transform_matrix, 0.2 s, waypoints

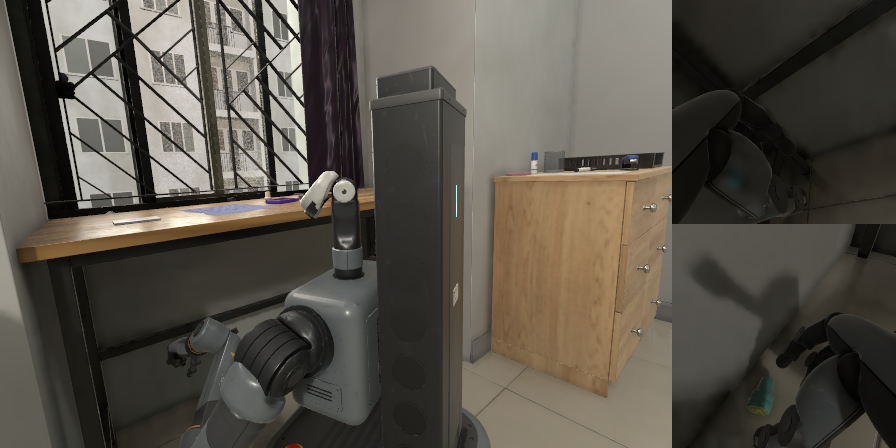R 598 -498 52, 53 -2 -85, -18 -98 -9, 40, tips 17 8 123, 27 85 125, 6 44 75, -13 40 67. L 582 73 303, 32 1 -95, -95 1 -32, 18, tips 17 -22 124, 26 -70 125, 6 -44 75, -13 -40 66. Base. Camera -271 582 854, 50 -85 -16, -86 -50 -5
right matrix: 0.829 -0.179 0.530 0.598 -0.201 -0.979 -0.016 -0.498 0.522 -0.093 -0.848 0.052; gripper: 0.040; thumb: 0.017 0.008 0.123; index: 0.027 0.085 0.125; middle: 0.006 0.044 0.075; ring: -0.013 0.040 0.067
left matrix: -0.011 -0.949 0.315 0.582 -1.000 0.014 0.007 0.073 -0.011 -0.315 -0.949 0.303; gripper: 0.018; thumb: 0.017 -0.022 0.124; index: 0.026 -0.070 0.125; middle: 0.006 -0.044 0.075; ring: -0.013 -0.040 0.066
base: 0.000 0.000 0.000

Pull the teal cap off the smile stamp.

right matrix: 0.829 -0.179 0.530 0.601 -0.200 -0.980 -0.018 -0.512 0.523 -0.091 -0.848 0.047; thumb: 0.017 0.009 0.123; middle: 0.006 0.044 0.074
left matrix: -0.019 -0.947 0.322 0.582 -1.000 0.020 0.001 0.073 -0.007 -0.322 -0.947 0.303; gripper: 0.019; index: 0.026 -0.070 0.124; middle: 0.006 -0.044 0.074
